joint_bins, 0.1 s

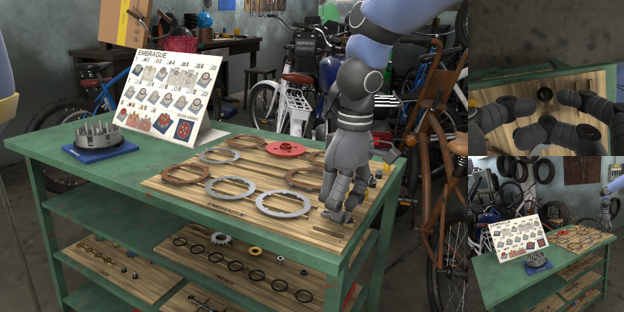R joints 99 80 -130 118 -61 -14 -25, 491 -559 31, 1 0 -100, -85 52 -1, 2, tips 0 -24 158, 15 22 160, -15 -20 124. Torso joints 782. Base. Camera -171 -511 403, 90 24 -37, 25 -97 0

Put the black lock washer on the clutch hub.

126 127 128 127 130 127 127 3 128 128 128 128 128 128 128 128 128 128 128 128 128
